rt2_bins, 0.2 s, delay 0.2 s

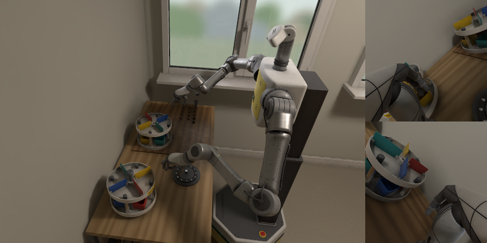R 586 -337 178, 12 -16 -98, 96 27 8, 37, tips 12 13 134, 16 86 136, 7 47 80, -11 44 71. L 527 289 176, 14 -3 -99, -97 19 -14, 57, tips 13 -14 134, 25 -88 136, 7 -87 135, -11 -43 71. Base. Camera 394 1145 1129, 9 -80 -59, -99 -12 2

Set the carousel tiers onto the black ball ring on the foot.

0 110 94 122 135 131 105 185 128 133 127 129 120 127 128 128 126 128 128 128 144 95 132 128 131 132 128 129 127 128 128 129 128 128 128 128 128 128 128 128 128 128
